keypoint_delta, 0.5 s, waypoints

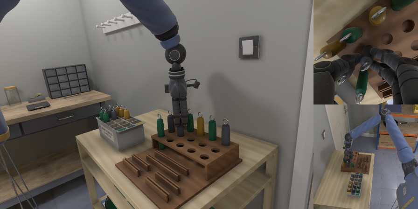R 65 294 741, 0 100 8, -2 8 -100, 16, tips 0 -20 176, 15 18 178, -15 18 178. Base. Camera 432, -3 28 96, 100 10 0

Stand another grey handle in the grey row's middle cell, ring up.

R499423499501500485501498516t500514495i500491497m500488495 B500500500
